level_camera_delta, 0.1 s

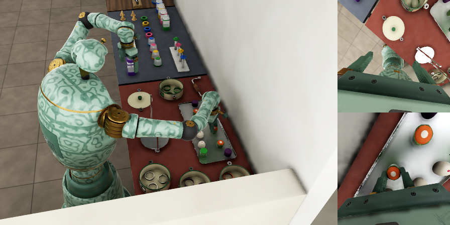R 272 1319 1186, 18 98 -9, -47 1 -88, 37. L -196 1040 1381, 0 100 0, 67 0 -74, 110. Base. Camera 2134, 1 71 70, 100 -2 0

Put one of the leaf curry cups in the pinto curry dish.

R499492500500500500498 L500500500 B500500500
